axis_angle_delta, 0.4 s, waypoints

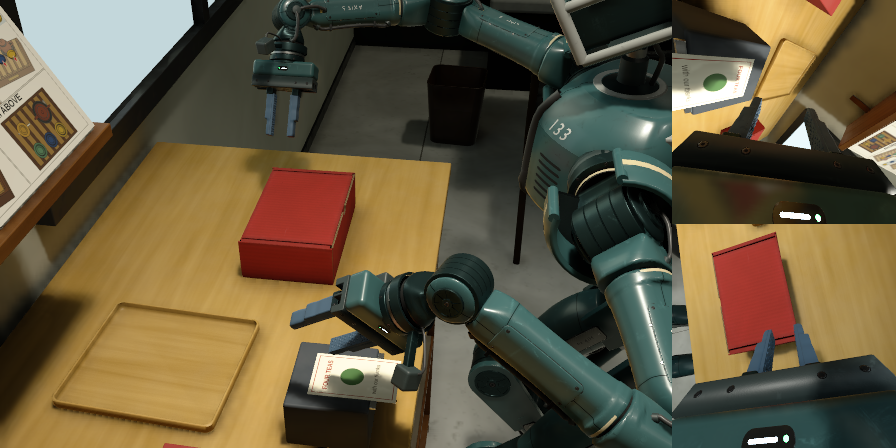R 591 -123 958, 0 57 -82, 100 0 0, 28. L 403 404 970, 80 -17 -58, 60 27 75, 60. Base. Camera 220 1124 1644, 18 -80 -57, -98 -20 -3

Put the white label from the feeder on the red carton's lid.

right position: 0.0 0.0 0.0; rotation: -0.65 -0.40 -0.65 0.1
left position: -8.8 3.0 -1.8; rotation: 0.36 -0.49 -0.79 19.8
base: 0.0 0.0 0.0
